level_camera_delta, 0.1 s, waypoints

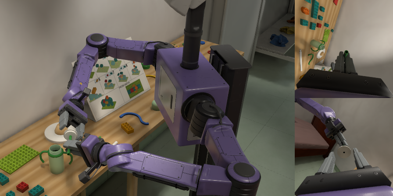R -214 803 1083, 10 -1 -100, -71 -70 -6, 58. L -207 801 1001, -79 28 55, -34 -94 -1, 8. Base. Camera 1120, 2 52 85, 100 -4 0

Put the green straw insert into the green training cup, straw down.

R501500487500501500500 L500500500500500500499 B501500499
